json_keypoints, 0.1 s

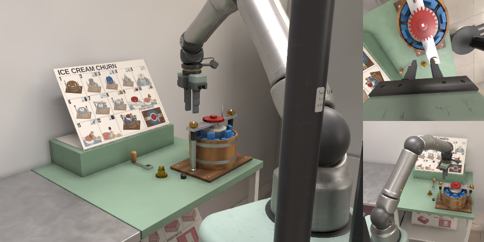R 629 -57 225, 0 0 -100, -99 -11 0, 35. Base. Camera -409 505 512, 86 -43 -27, -45 -89 -1
{"arm": {"points": [628.6, -57.0, 344.8, 656.1, -54.5, 224.9, 601.7, -60.3, 224.8]}, "base": [0.0, 0.0, 0.000]}

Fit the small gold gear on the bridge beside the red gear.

{"arm": {"points": [627.7, -7.0, 327.9, 654.9, -2.0, 207.9, 601.2, -12.5, 207.8]}}
